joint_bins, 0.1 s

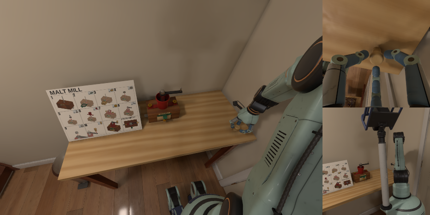R joints 43 25 111 11 38 54, 315 -312 848, 0 0 -100, -26 -97 0, 38, tips 0 -26 147, 23 14 147, -24 13 146. Torso joints 215. Base. Camera 51 196 1458, 62 -12 -77, -19 -98 0

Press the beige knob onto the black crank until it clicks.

128 129 128 128 127 128 55 128 129 128 126 127 127 129 127 128 128 128 128 128
